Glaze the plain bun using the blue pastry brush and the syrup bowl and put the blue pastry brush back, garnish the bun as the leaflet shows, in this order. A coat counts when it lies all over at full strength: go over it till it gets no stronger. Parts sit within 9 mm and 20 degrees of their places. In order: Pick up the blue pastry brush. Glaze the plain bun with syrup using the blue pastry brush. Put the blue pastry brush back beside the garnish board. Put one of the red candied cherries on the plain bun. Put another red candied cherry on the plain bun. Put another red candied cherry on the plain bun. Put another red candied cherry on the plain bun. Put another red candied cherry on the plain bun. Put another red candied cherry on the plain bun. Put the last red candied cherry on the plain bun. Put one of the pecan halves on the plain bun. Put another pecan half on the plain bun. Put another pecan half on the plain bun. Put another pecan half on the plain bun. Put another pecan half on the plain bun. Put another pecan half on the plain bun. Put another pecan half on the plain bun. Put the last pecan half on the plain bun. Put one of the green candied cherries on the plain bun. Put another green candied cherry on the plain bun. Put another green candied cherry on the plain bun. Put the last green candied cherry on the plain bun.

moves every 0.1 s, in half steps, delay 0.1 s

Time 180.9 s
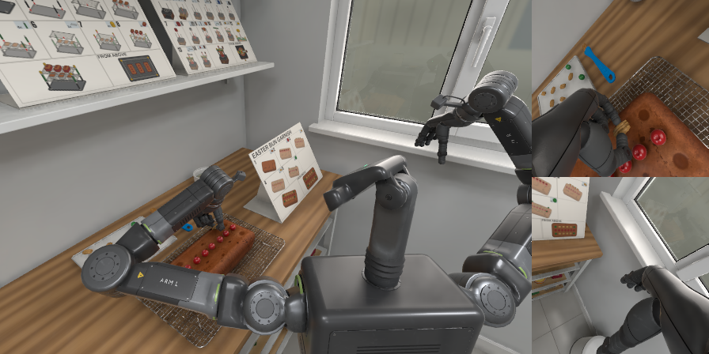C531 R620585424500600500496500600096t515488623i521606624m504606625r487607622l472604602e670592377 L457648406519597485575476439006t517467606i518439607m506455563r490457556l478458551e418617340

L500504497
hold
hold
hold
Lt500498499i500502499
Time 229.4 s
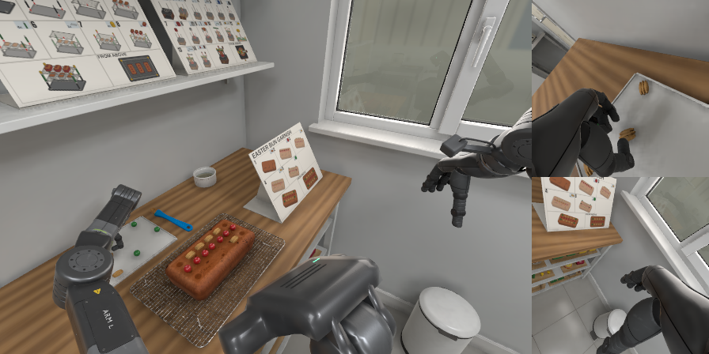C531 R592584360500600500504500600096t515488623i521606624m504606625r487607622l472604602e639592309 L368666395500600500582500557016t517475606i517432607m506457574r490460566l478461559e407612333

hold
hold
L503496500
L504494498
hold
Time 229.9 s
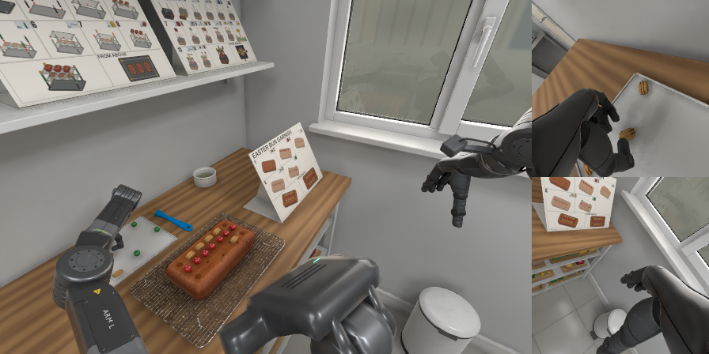C531 R592585360500600500504500600096t515488623i521606624m504606625r487607622l472604602e639592309 L368666395500600501582500557016t517475606i517432607m506457574r490460566l478461559e407612333

L503496497
hold
hold
L501514498498504499500
L503530500498510499500
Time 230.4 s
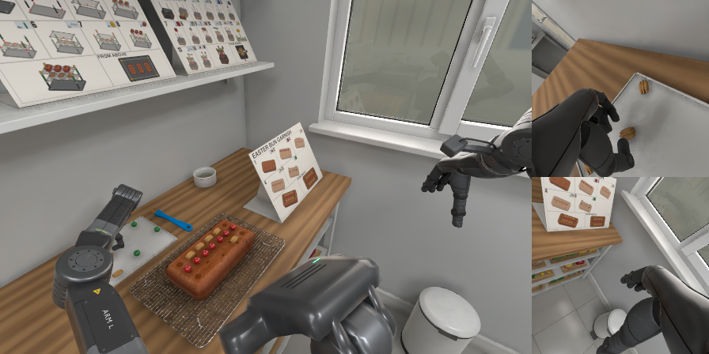C531 R592584360500600500504500600096t515488623i521606624m504606625r487607622l472604602e639592309 L368666395500600501582500557016t517475606i517432607m506457574r490460566l478461559e407612332

L503530500
L501518498500504500500
L500508497
Li500499501
hold
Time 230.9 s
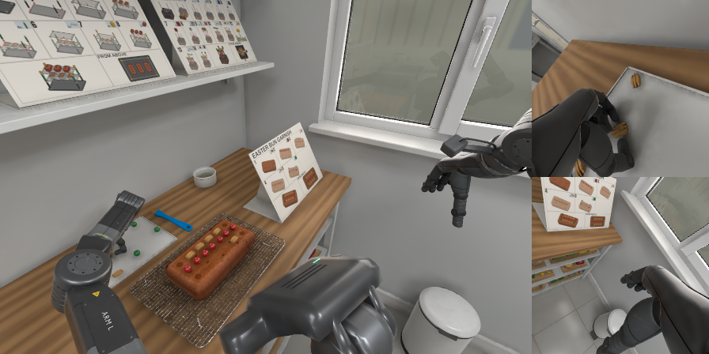C531 R592584360500600500504500600096t515488623i521606624m504606625r487607622l472604602e639592309 L368671396500600500585500553016t517475606i517432607m506457574r490460566l478461559e406614332

hold
Lt500495500i500504501
hold
hold
Li501504501
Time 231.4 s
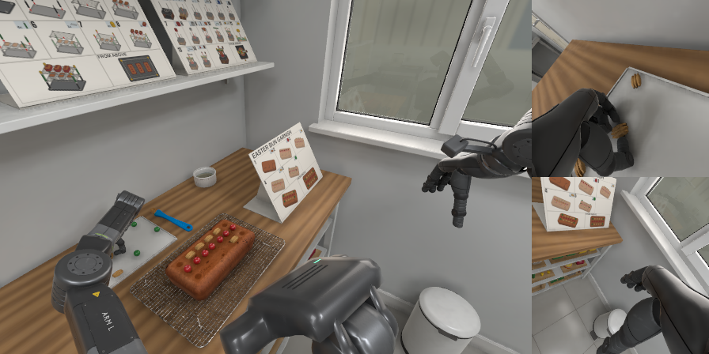C531 R592585360500600500504500600096t515488623i521606624m504606625r487607622l472604602e639592309 L368671395500600500585500553012t517472606i517433607m506457574r490460566l478461559e406614332

Li500504501
Lt500498501
Lt500498501i500504501
Lt501497500i501505500
Lt501499500i500501500
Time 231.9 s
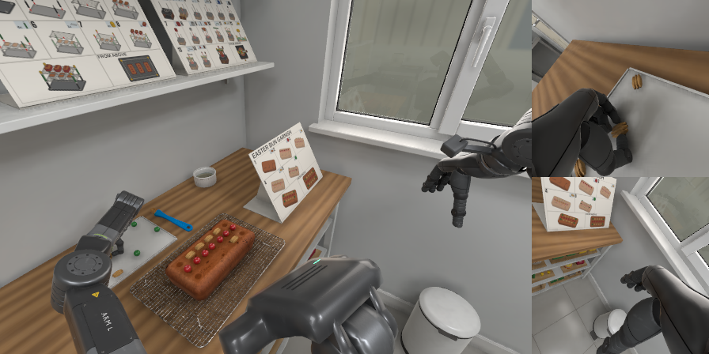C531 R592585360500600500504500600096t515488623i521606624m504606625r487607622l472604602e639592309 L368671395500600500585500553008t517469607i518436607m506457574r490460566l478461559e406614332

Lt501499499i501502499m500500499r500500499l501500499
Lt501497498i501504498m500500497r500500497l501500497
hold
Li500504499m500500497r500500497l501500497
Li500504500m500500497r500500497l501499497
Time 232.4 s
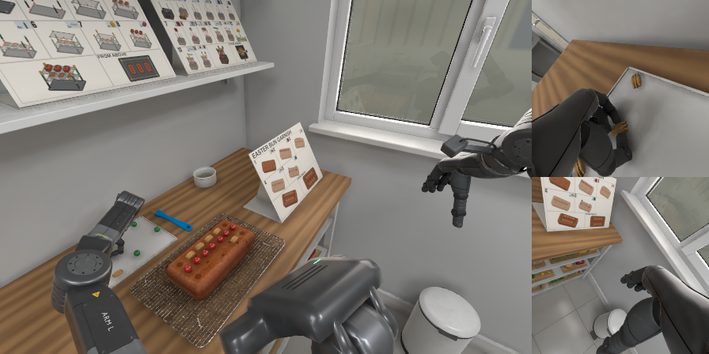C531 R592585360500600500504500600096t515488623i521606624m504606625r487607622l472604602e639592309 L368671395500600500585500553005t518467605i518437606m506457571r490460564l479461557e406614332

L503496500m500500497
L504484498m500500497r500500497l500500498
L510462498500502500500t500497499i501504499m500500497r500500497l500500498
L517434496500504500500t500496499i501504499m500500497l500500498
L539422494499510502500m500500497r500499497l500499498
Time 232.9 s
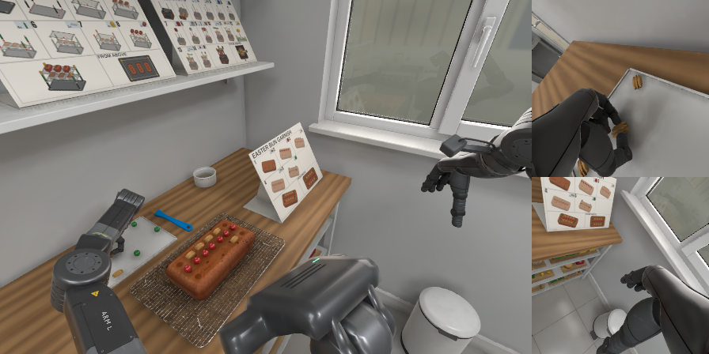C531 R592585360500600500504500600096t515488623i521606624m504606625r487607622l472604602e639592309 L369668396500600500585500553005t518467606i518438607m506456567r490460560l479460553e406613331

L569426493499520504500e494454476
L592436491498526506500t500497499i500503499m500499499r499499499l500499500e494454476
L598440489498526506500r499498500e500460484
L602442492496528505500i500504498l500499500e505468488
L602442492496528505500t500496498m500499499r500499499e511466493
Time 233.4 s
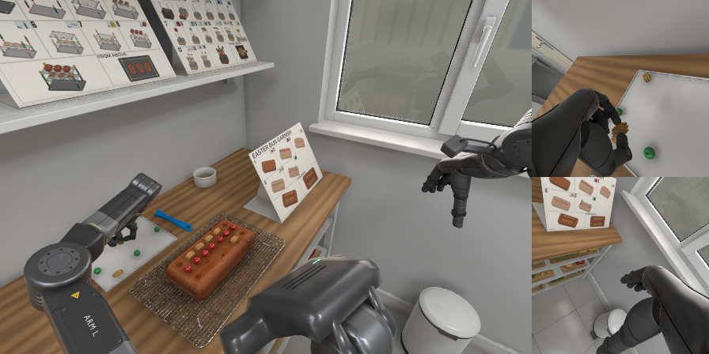C531 R592585360500600500504500600096t515488623i521606624m504606625r487607622l472604602e639593309 L387651394496600499593504537005t518467606i518438608m506456564r490459557l479459552e404602325

L606448490498530506500t500495498i501505498r500499499e514470499
L607458489498530506500l500500499e519470503
L611466490499532504500e523472509
L613474491499532504500e534464513
L613484491498532506500e541460514
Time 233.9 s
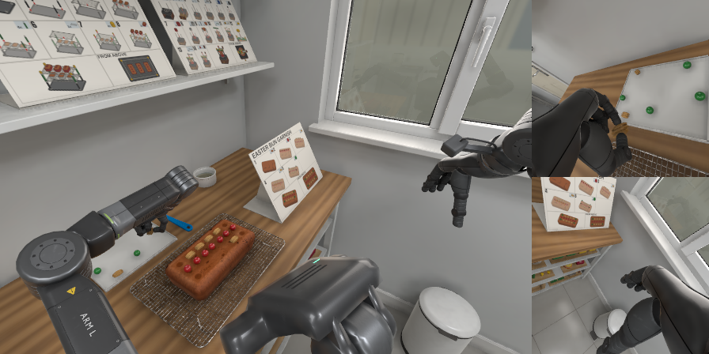C531 R592584360500600500504500600096t515488623i521606624m504606625r487607622l472604602e639592309 L414639392490599499599510510006t517467606i518439608m506455563r490457556l478458551e408594325

L614492490499532507500e547460516
L615496488500532506500e552458516
L613498488502532504500e557460517
L614498490500532506500e558468521
L613502488500532506500e559480527
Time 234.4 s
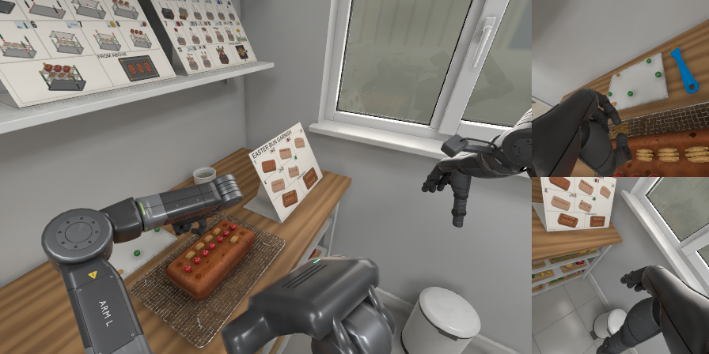C531 R592584360500600500504500600096t515488623i521606624m504606625r487607622l472604602e638592309 L444637390484599503597517481006t517467606i518439608m506455563r490457556l478459551e420583329

L600516491502530504500e552492529
L576540491502522501500e539506528
L545548494500514500500e526514525
L518542497500506500500
L503524497
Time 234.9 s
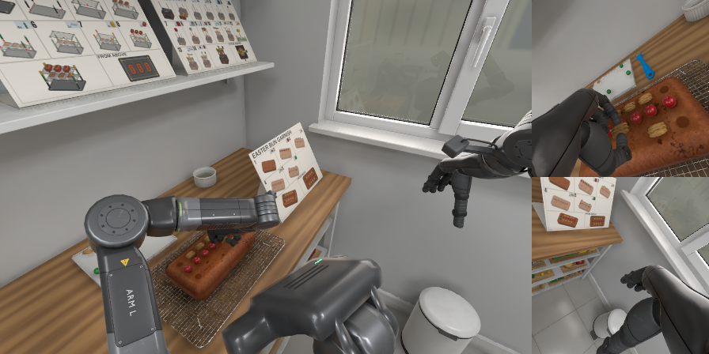C531 R592585360500600500504500600096t515488623i521606624m504606625r487607622l472604602e639593309 L467644388481598508589521460006t517467606i518439608m506455563r490457556l478459551e433581336

hold
hold
L498498499
hold
hold
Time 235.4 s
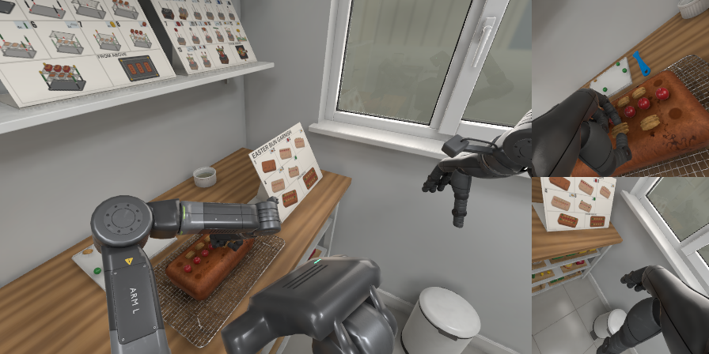C531 R592585360500600500504500600096t515488623i521606624m504606625r487607622l472604602e639592309 L467647388481598508589521460006t517467606i518439608m506455563r490457556l478459551e433583337

hold
L497498497
L496500499
hold
hold
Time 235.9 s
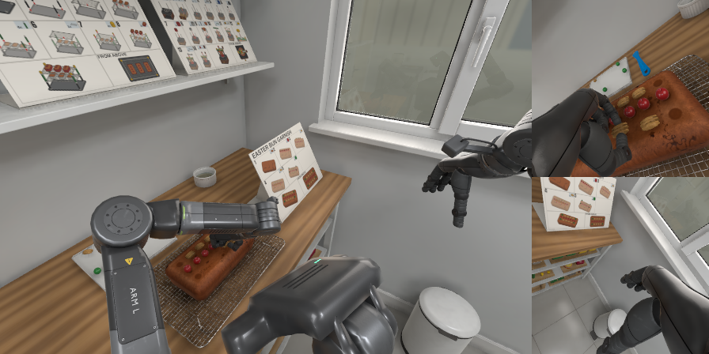C531 R592585360500600500504500600096t515488623i521606624m504606625r487607622l472604602e639592309 L467647388481598508589521460006t517467606i518439608m506455563r490457556l478459551e433583337

hold
L500506497500500497500
L503516497498500493500
L500516497
L500510497
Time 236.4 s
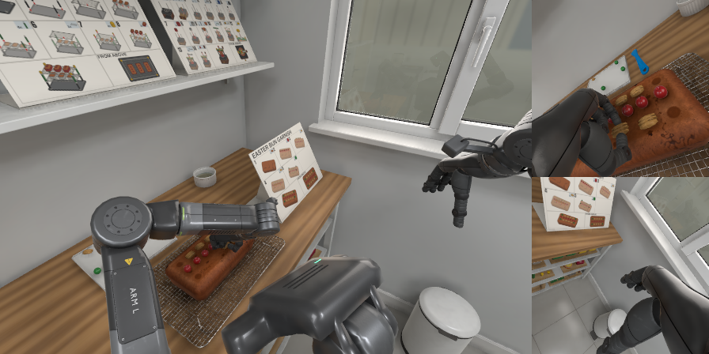C531 R592585360500600500504500600096t515488623i521606624m504606625r487607622l472604602e639592309 L467649388483598508590518459006t517467606i518439608m506455563r490457556l478459551e432584337

L500504497
hold
L498500499
hold
hold
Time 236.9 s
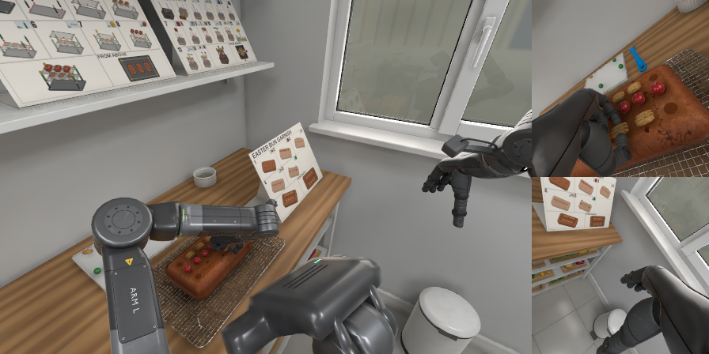C531 R592585360500600500504500600096t515488623i521606624m504606625r487607622l472604602e639592309 L468651388484598507590518459006t517467606i518439608m506455563r490457556l478459551e432585338

Lt500498500i500502499
Lt500501500i500501500
Li500499500
Lt500502500i500498500
Lt500502500i500497500
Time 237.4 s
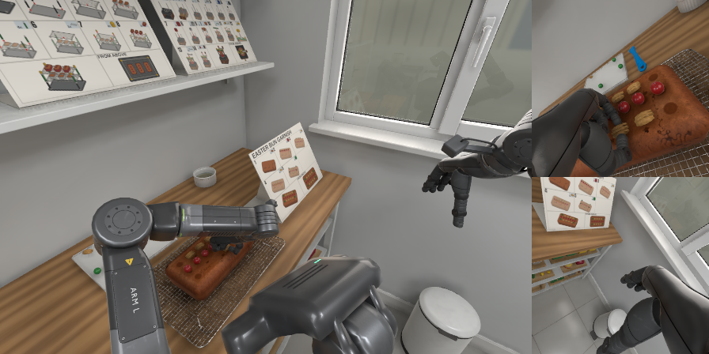C531 R592585360500600500504500600096t515488623i521606624m504606625r487607622l472604602e639592309 L468651388484598507590518459007t517469607i518438608m506455563r490457556l478459551e432585338

Lt500503501i500497500
Lt500505500i500495500m500501504r500502503l500501503
Li499496500m500500506r500501503
Lm500500506r500503504l501502506
Lm500500506r500501505
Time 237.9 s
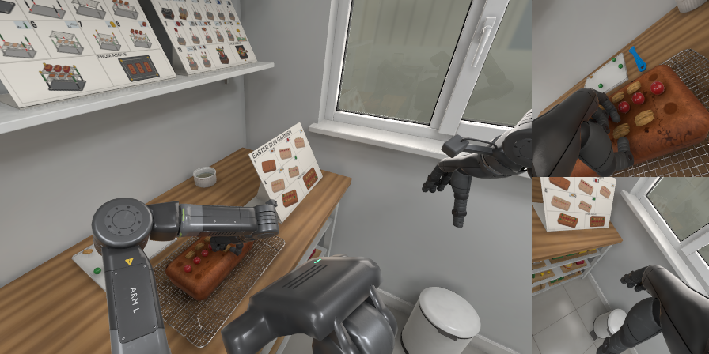C531 R592585360500600500504500600096t515488623i521606624m504606625r487607622l472604602e639592309 L468651388484598507590518459015t517474607i518432608m506456566r490458559l478459553e432585338

L498488499m500501505r500501505l500500503
L497472497m500501504r500500504l500500502
L485450495l500500502
L464430493500504497500r500500502e467474461
L434436491498508496500l501500501e439482445
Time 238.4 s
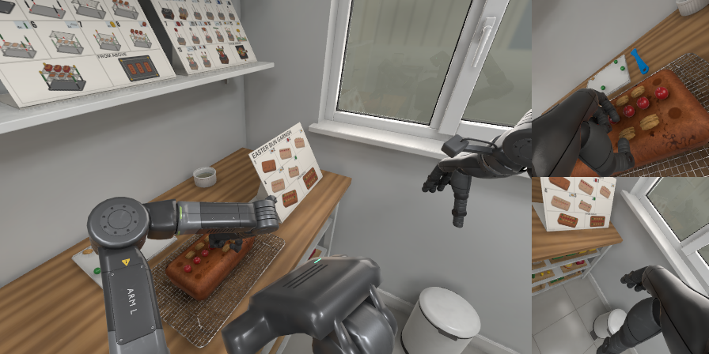C531 R592585360500600500504500600096t515488623i521606624m504606625r487607622l472604602e639592309 L467645388484598507590518459016t517475607i517431608m506456574r490460565l478461558e431583336

L405462488497512495500e411506437
L385488486497514495500e398530434
L380496487497514495500e399538427
L381502485497514495500e406548425
L385506486497514495500e414566429
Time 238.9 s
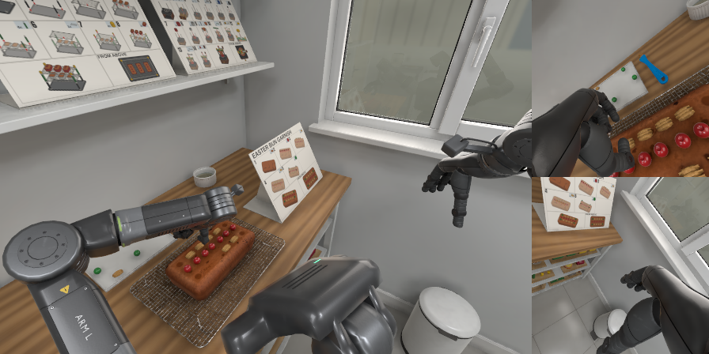C531 R592584360500600500504500600096t515488623i521606624m504606625r487607622l472604602e639592309 L443637385490599506586512450016t517475607i517431608m506456574r490460566l479461559e408585319

L388514486497514495500e421582432
L388524486497514495500e430594435
L391534486498514496500e444592436
L395546487497514497500e458580438
L400554488497512497500e467576440
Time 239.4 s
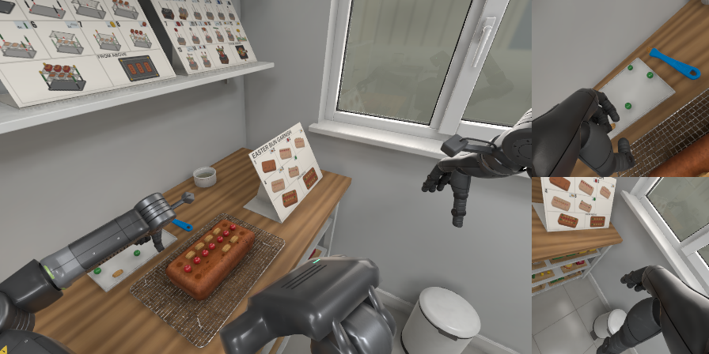C531 R592584360500600500504500600096t515488623i521606624m504606625r487607622l472604602e639592309 L413642382496600504579506438016t517475607i517431608m506456574r490460566l479461559e388607301

L403556488497512497500
L407560486497512497500
L413564488497512497500
L434562491497508497500
L463548494
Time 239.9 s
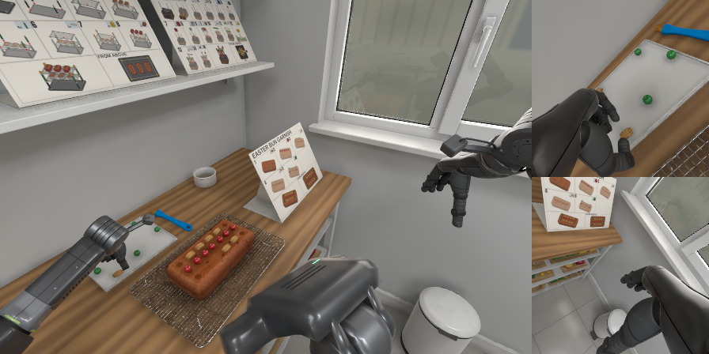C531 R592584360500600500504500600096t515488623i521606624m504606625r487607622l472604602e639592309 L387658379499600500571501430016t517475607i517431608m506456574r490460566l479461559e382623287

L487530497500502500500
L500512497
hold
hold
hold
